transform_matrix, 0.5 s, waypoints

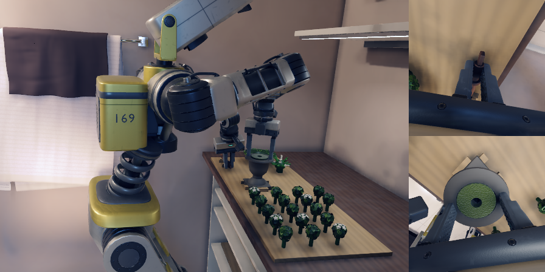R 414 130 911, 0 -1 -100, 78 -63 0, 66. L 381 308 813, 18 25 -95, -98 16 -14, 13. Base. Camera -163 -886 1255, 33 91 -25, 94 -33 6
right matrix: 0.631 0.776 -0.001 0.414 0.776 -0.631 -0.008 0.130 -0.006 0.005 -1.000 0.911; gripper: 0.066
left matrix: -0.114 -0.978 0.176 0.381 -0.955 0.156 0.252 0.308 -0.274 -0.139 -0.952 0.813; gripper: 0.013
base: 0.000 0.000 0.000

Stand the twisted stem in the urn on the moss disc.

right matrix: 0.681 0.733 -0.010 0.419 0.732 -0.681 -0.012 0.127 -0.015 0.001 -1.000 0.934
left matrix: -0.114 -0.978 0.175 0.382 -0.955 0.156 0.252 0.306 -0.274 -0.139 -0.952 0.839; gripper: 0.000
